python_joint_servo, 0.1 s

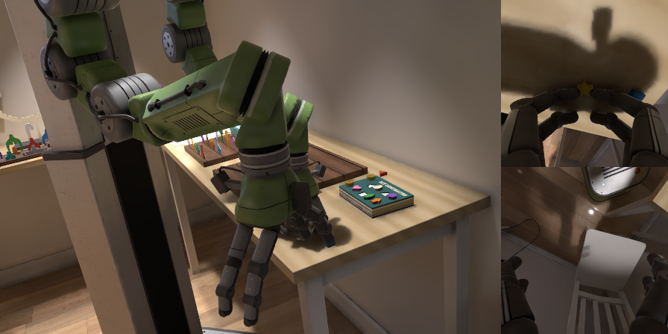R joints 27 -31 87 49 131 133 31, 415 -368 120, 0 0 -100, 29 96 0, 126, tips 19 -94 133, 18 94 134, -18 95 134, -18 -94 134. L joints -38 -28 57 63 42 -111 -135, 337 -34 -14, -5 -9 -99, 87 -49 0, 17, tips 19 17 130, 18 -16 130, -18 -16 130, -18 16 131. Torso joints 732. Base. Camera 593 -839 454, -36 87 -34, 93 33 -16
right.servo_j([0.471, -0.547, 1.513, 0.862, 2.291, 2.314, 0.543])
right.gripper.move(0.126)
right.move_thumb(0.019, -0.094, 0.133)
right.move_index(0.018, 0.094, 0.134)
right.move_middle(-0.018, 0.095, 0.134)
right.move_ring(-0.018, -0.094, 0.134)
left.servo_j([-0.662, -0.491, 0.997, 1.103, 0.729, -1.939, -2.362])
left.gripper.move(0.017)
left.move_thumb(0.019, 0.017, 0.130)
left.move_index(0.018, -0.016, 0.130)
left.move_middle(-0.018, -0.016, 0.130)
left.move_ring(-0.018, 0.016, 0.131)
torso.move(0.732)
base.move(0.000, 0.000, 0.000)

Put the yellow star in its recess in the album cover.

right.move_middle(-0.018, 0.094, 0.134)
right.move_ring(-0.018, -0.094, 0.133)
left.servo_j([-0.661, -0.492, 0.996, 1.104, 0.729, -1.938, -2.363])
left.gripper.move(0.010)
left.move_thumb(0.019, 0.012, 0.130)
left.move_index(0.018, -0.012, 0.130)
left.move_middle(-0.018, -0.012, 0.130)
left.move_ring(-0.018, 0.012, 0.131)
